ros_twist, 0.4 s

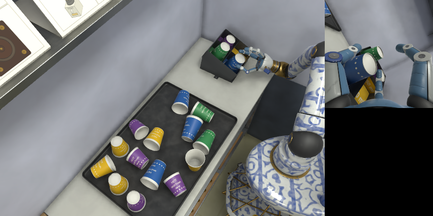R 275 -474 170, 96 -9 26, -23 -77 59, 89, tips 0 -53 146, 45 26 146, -46 26 146. Base. Camera 439 492 1111, 16 -54 -83, -98 -17 -7

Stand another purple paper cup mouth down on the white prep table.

twist: {linear: {x: 0.130, y: 0.155, z: 0.075}, angular: {x: 0.80, y: 0.62, z: 0.71}}
gripper: {position: 0.093}
thumb: {thumb_x: 0.000, thumb_y: -0.005, thumb_z: 0.000}
index: {index_x: 0.003, index_y: 0.002, index_z: 0.000}
middle: {middle_x: -0.005, middle_y: 0.003, middle_z: 0.000}
cmd_vel: {linear: {x: 0.000, y: 0.000}, angular: {z: 0.000}}
